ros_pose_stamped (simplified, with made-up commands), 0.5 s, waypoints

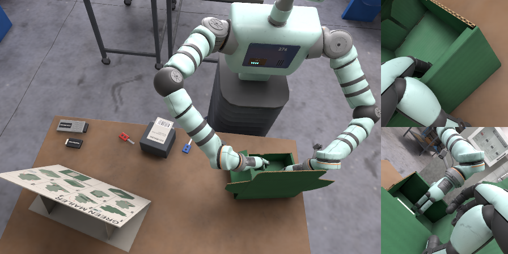R 484 -45 137, -1 31 -95, -7 95 31, 26, tips 16 13 91, 14 65 92, 5 37 62. L 460 130 21, -1 18 -98, -7 98 18, 64, tips 13 -1 105, 17 -79 105, 3 -76 105. Base. Camera 849 -314 1023, -52 2 -86, -3 100 4
right_pose: {position: {x: 0.4838, y: -0.0453, z: 0.1365}, orientation: {x: -0.037, y: 0.987, z: 0.157, w: 0.000}}
right_gripper: {position: 0.0256}
right_thumb: {thumb_x: 0.0162, thumb_y: 0.0127, thumb_z: 0.0906}
right_index: {index_x: 0.0136, index_y: 0.0653, index_z: 0.0915}
right_middle: {middle_x: 0.0051, middle_y: 0.0366, middle_z: 0.0624}
left_pose: {position: {x: 0.4595, y: 0.1303, z: 0.0213}, orientation: {x: 0.037, y: -0.995, z: -0.089, w: 0.004}}
left_gripper: {position: 0.0640}
left_thumb: {thumb_x: 0.0128, thumb_y: -0.0008, thumb_z: 0.1049}
left_index: {index_x: 0.0173, index_y: -0.0791, index_z: 0.1051}
left_middle: {middle_x: 0.0034, middle_y: -0.0757, middle_z: 0.1048}
base: {forward: 0.0000, left: 0.0000, turn_left: 0.000}

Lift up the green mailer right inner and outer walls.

right_pose: {position: {x: 0.4945, y: -0.1641, z: 0.1825}, orientation: {x: -0.036, y: 0.987, z: 0.158, w: -0.003}}
right_gripper: {position: 0.0259}
right_thumb: {thumb_x: 0.0137, thumb_y: 0.0133, thumb_z: 0.0905}
right_index: {index_x: 0.0136, index_y: 0.0652, index_z: 0.0916}
right_middle: {middle_x: 0.0051, middle_y: 0.0362, middle_z: 0.0624}
left_pose: {position: {x: 0.4593, y: 0.1316, z: 0.0125}, orientation: {x: 0.036, y: -0.994, z: -0.105, w: 0.005}}
left_gripper: {position: 0.0648}
left_thumb: {thumb_x: 0.0129, thumb_y: 0.0003, thumb_z: 0.1049}
left_index: {index_x: 0.0173, index_y: -0.0781, index_z: 0.1051}
left_middle: {middle_x: 0.0034, middle_y: -0.0760, middle_z: 0.1054}
base: {forward: 0.0007, left: 0.0008, turn_left: 0.001}
